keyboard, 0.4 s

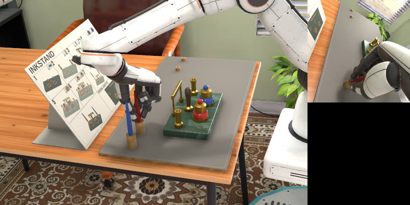R -107 685 1142, 0 100 0, 64 0 77, 5, tips 21 52 177, 34 77 179, 9 79 179, -14 57 94, -30 55 84. Camera 1513, -4 50 87, 100 8 0

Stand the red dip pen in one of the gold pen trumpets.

> r6 x5 thumb 0 3 -2 index 0 0 -1 middle 0 1 -1 ring 0 0 -5 little 1 0 -4
